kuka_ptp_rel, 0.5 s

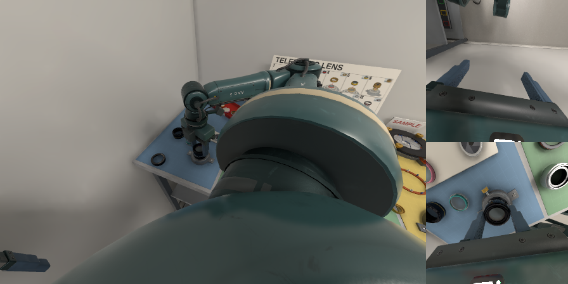R joints 26 86 -33 136 -98 87 149, 294 -327 906, 0 0 -100, -98 18 0, 51. L joints 77 46 -73 127 87 -102 80, 347 152 958, 1 1 -100, 0 100 1, 110. Torso joints 376. Base. Head -58 47. Camera 72 -68 1304, 36 -58 -73, -85 -53 0

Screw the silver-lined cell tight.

R: PTP_REL {A1 -0.14, A2 0.13, A3 0.06, A4 -0.01, A5 0.03, A6 -0.24, A7 1.81}
R: GRIP(41.5)
